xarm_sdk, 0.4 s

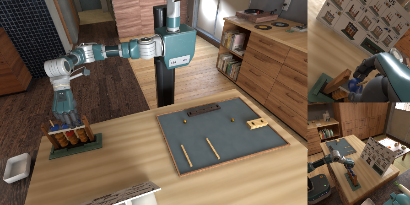R 398 -581 951, 2 0 -100, 100 -8 2, 29, tips 15 23 125, 24 67 125, 7 67 126, -10 40 64, -22 39 58. Base. Camera 977 -401 1444, -74 20 -64, 31 95 -6
arm.set_servo_cartesian([397.5, -581.1, 951.5, 178.6, -0.2, 85.3])
arm.set_gripper_position(255)
arm.move_thumb(15.3, 23.2, 124.9)
arm.move_index(23.6, 66.9, 125.3)
arm.move_middle(6.8, 67.2, 126.2)
arm.move_ring(-10.0, 40.4, 64.4)
arm.move_little(-21.5, 39.4, 58.3)
base.move(0.0, 0.0, 0.0)

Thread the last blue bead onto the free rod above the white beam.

arm.set_servo_cartesian([398.7, -566.3, 1003.5, 178.6, -0.2, 85.3])
arm.set_gripper_position(358)
arm.move_thumb(15.2, 17.1, 124.4)
arm.move_index(23.6, 74.7, 125.3)
arm.move_middle(6.8, 75.5, 125.7)
arm.move_ring(-10.0, 40.4, 64.5)
arm.move_little(-21.3, 39.4, 58.8)
